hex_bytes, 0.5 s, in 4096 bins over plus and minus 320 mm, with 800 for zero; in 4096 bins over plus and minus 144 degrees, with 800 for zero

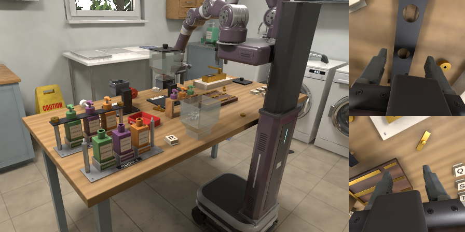R 320 321 1631, 0 100 0, 88 0 47, 60. L 38 471 1617, 0 100 1, 71 -1 70, 74. Base. Camera 521, 1 40 92, 100 -3 0

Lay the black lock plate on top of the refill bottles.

8008008008008008005DE7F97DB8448017FF7F96B7800800800
